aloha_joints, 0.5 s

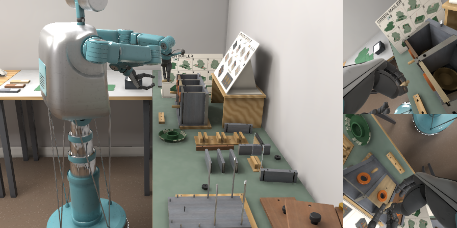R joints 85 -9 -110 103 35 -106 -49, 431 30 211, 97 -24 -2, 0 7 -100, 28, tips 15 25 124, 24 68 126, 7 68 125. L joints 88 0 -88 65 68 -107 139, 525 25 210, -4 -24 -97, -22 -95 24, 9, tips 15 -33 125, 24 -57 125, 6 -57 125. Torso joints 380. Base. Camera -421 -1787 788, 44 82 -36, 88 -47 2
[1.544, 0.008, -1.531, 1.128, 1.191, -1.862, 2.430, 0.09, 0.015, -0.033, 0.125, 0.024, -0.057, 0.125, 0.006, -0.057, 0.125, 1.483, -0.151, -1.925, 1.806, 0.606, -1.858, -0.851, 0.29, 0.015, 0.025, 0.124, 0.024, 0.068, 0.126, 0.007, 0.068, 0.125, 0.380, 0.000, 0.000, 0.000]

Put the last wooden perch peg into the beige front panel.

[1.546, 0.008, -1.530, 1.128, 1.192, -1.864, 2.430, 0.00, 0.016, -0.044, 0.121, 0.023, -0.052, 0.123, 0.007, -0.053, 0.123, 1.461, -0.140, -1.916, 1.779, 0.567, -1.831, -0.968, 0.29, 0.015, 0.024, 0.124, 0.024, 0.068, 0.125, 0.006, 0.068, 0.126, 0.379, 0.000, 0.000, 0.000]
